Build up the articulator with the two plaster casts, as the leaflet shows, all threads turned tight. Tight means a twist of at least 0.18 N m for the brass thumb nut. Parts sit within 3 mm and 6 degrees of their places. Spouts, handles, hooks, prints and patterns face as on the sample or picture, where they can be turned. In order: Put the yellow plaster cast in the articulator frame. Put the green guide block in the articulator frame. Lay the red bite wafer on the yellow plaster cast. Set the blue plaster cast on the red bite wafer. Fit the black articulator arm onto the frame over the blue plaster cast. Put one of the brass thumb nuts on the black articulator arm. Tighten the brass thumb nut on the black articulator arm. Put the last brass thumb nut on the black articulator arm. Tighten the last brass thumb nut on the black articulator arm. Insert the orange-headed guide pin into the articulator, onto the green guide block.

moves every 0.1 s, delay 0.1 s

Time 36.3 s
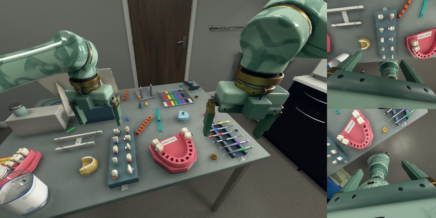C537 R541561305500600501600500494110e608509276 L451574329501600501600499494110e390533290 E503537

hold
R501502502 L497502499500501500500
R503506505500501500500 L493506498500502500500
R507517512500505500500 L490512496500507500500
R511530519500510500460 L487517496500512500478
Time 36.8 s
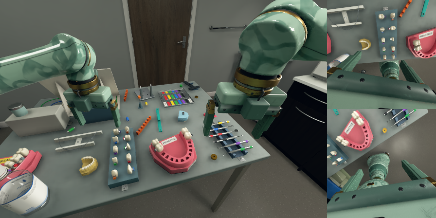C537 R542563306500600501600500493110e608510276 L449576329501600501600499491110e389534289 E503537

R513540524500515500460 L485520496500516500500
R514544526500517500460 L486521496500518500500
R515545526500518500475 L486521496500519500500
R515546526500518500500 L486521495500519501500
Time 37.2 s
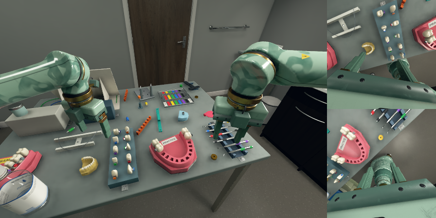C537 R547580317500600500596500471045e610519279 L443585327501600501595499467088e384541286 E503537

R514546524501518500500 L486520495500519501500
R513547523501518500500 L486520495500519500500
R512547520501518500500 L486520496500519500500
R510547517501517499500 L486521496499519500500
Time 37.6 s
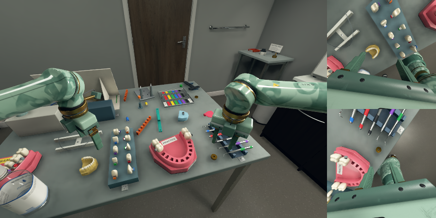C537 R553600328500600499585500447045e610530283 L437594326501600501581500442088e380547281 E503537

R507540512500514499500 L487520496499519500500
R504530506500510500500 L487521496500519500500
R501517502501506500500 L487521496500519500500
L488521495500519500500
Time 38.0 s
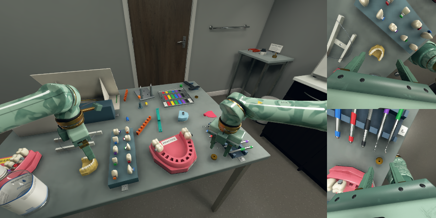C537 R555616332500600499573499432045e608540285 L431603324500600500562500421088e377553276 E503537

L488521496500518500500
L490521497500517500500
R500500500 L493518498500515500500
L496513498500511500500
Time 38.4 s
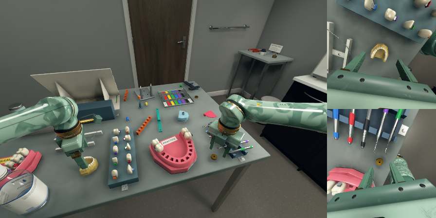C537 R555617332500600500573500431045e608541285 L426612323500600499539499408088e375557272 E503537

L498507499501506500500
hold
hold
hold
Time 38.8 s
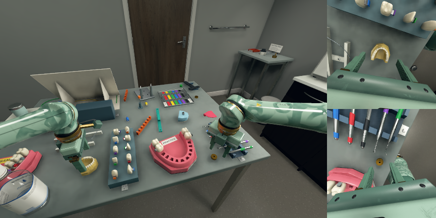C537 R555617332500600500573500431045e608541286 L426615323500600500532500405088e375559270 E503537

hold
R499506501500498500500 L501507500
R498513502500496500500 L502516501
R498520502500495501500 L501523501499500501500
R498522501500496501500 L500526500
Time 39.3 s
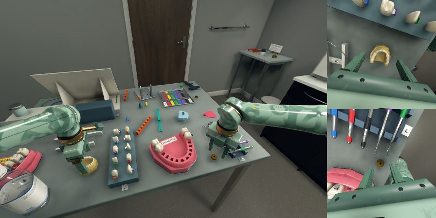C537 R555621333500600500575500434045e607543286 L426620324500600500532500405088e375560271 E503537

R499519501500498500500 L500522499
R499514500 L500516499
R499508500 L500512498
R498499501 L498501501500500500500
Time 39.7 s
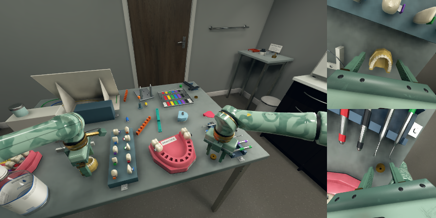C537 R554629334500600500577500436045e604548288 L425626325499600501532501405088e376564272 E503537

hold
hold
hold
hold
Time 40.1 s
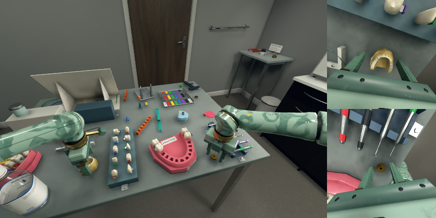C537 R554628334500600500577500436045e605548288 L425626325499600502532502405088e376564272 E503537

L499501501500500500500
Le499496501
hold
L499500499e499491502
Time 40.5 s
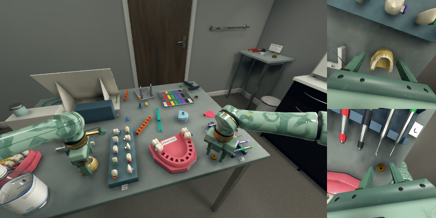C537 R554628333500600500577500436045e605547287 L426626325499600502532502405088e376563272 E503537

Le499491502
hold
hold
hold
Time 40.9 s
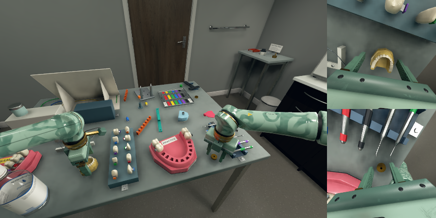C537 R554627333500600500577500436045e605547287 L426626325499600502532502405088e376561272 E503537

hold
hold
hold
Le500494502
Le499487504
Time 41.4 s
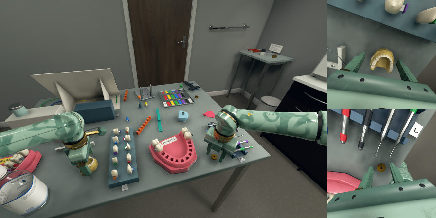C537 R554627333500600500577500436045e605547287 L426626325499600502532502405088e376561272 E503537

Le499483505
Le500481506
Le501482506
Le501483505
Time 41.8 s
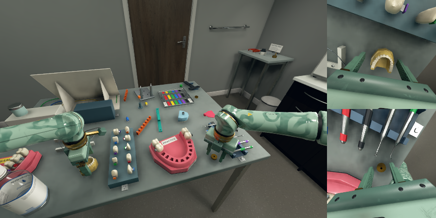C537 R554627333500600500577500436045e605547287 L426626325499600502532502405088e376554274 E503537

Le502482506
Le502484505
hold
hold
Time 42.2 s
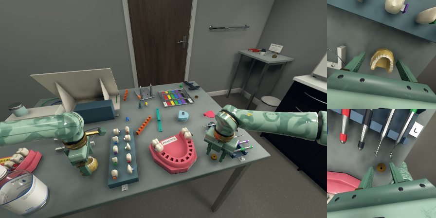C537 R554627333500600500577500436045e605547287 L426626325499600502532502405088e377547276 E503537

hold
R499502500500499500500 L500502498
R499503499500498500500 L501505497499500500500
R499502499 L501507496
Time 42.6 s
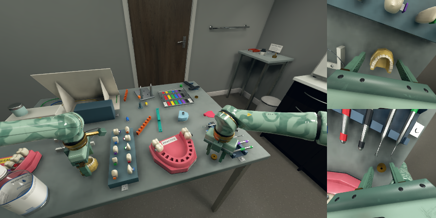C537 R554628333500600500578500437045e605548287 L426626325499600501532502405088e377546276 E503537

L500506496499501499500
L500504497
hold
hold
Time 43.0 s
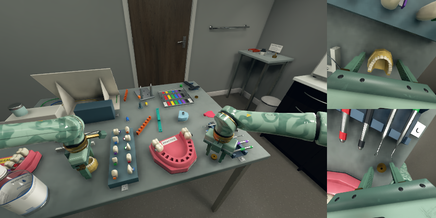C537 R554628333500600500578500438045e605548287 L426629324500600500532500405088e377548276 E503537

R500500500500500500473
hold
hold
hold
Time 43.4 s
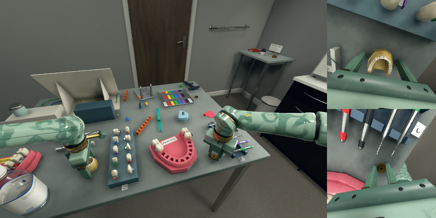C537 R554628333500600500578500438024e605548287 L426629324500600500531500405088e377548276 E503537

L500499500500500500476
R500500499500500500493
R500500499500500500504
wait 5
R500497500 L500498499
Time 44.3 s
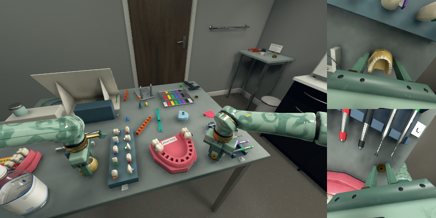C537 R554628333500600500578500438024e605548287 L426629324500600500531500405067e377548277 E503537

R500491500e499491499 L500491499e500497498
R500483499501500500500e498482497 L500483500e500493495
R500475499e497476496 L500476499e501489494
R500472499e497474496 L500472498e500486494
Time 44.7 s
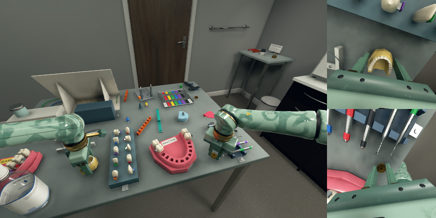C537 R554627334500600500578500438024e605547288 L426628325500600500531500405067e377549276 E503537

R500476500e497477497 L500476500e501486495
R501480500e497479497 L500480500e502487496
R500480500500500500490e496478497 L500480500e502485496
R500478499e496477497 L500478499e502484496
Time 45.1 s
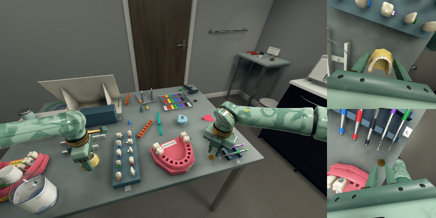C537 R554626337500600500578500438018e604546289 L426627328500600500532500405067e377552277 E503537

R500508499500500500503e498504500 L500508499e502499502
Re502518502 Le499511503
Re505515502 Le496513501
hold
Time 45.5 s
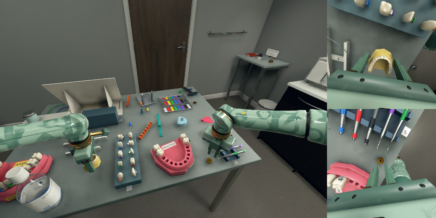C537 R554629338500600500578500438018e603548290 L426630328500600500531500405067e378554278 E503537

hold
R500504497500501500525 L500490497500501500500
R499512498500503500500 L501482498500503500500
R499516499500503500500 L501474496500507500500
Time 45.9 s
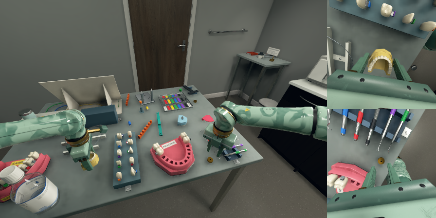C537 R554627338500600500578500437043e604546290 L426625328500600500531500405067e377552277 E503537

R499516499500503500500 L501469492500512500500
R499518498 L502468489500516500500
R500519498500501500500 L502469488499518500500
R500518499 L502469488499519500500
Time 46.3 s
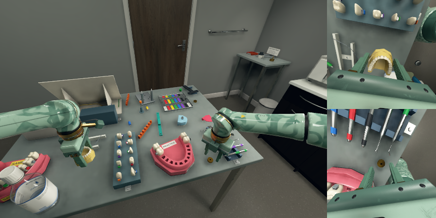C537 R554634337500600500575500434043e602551290 L427613325500600501515501401067e375547274 E503537

R500514500 L502469488499518500500
L503469487500518500500
R500501499501500500473 L503469487500518500500
L502469486499518500500
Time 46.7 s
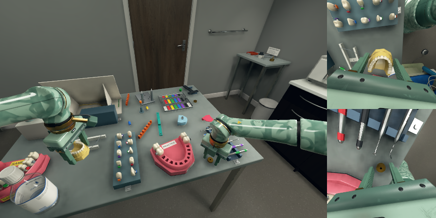C537 R554640337500600500575500434043e601554290 L427600319500600501488501401067e373543271 E503537

R500500500 L502470486499518500500
L502471487500517500500
L502473489500516500500
R500500500500500500492 L502479491499512500500
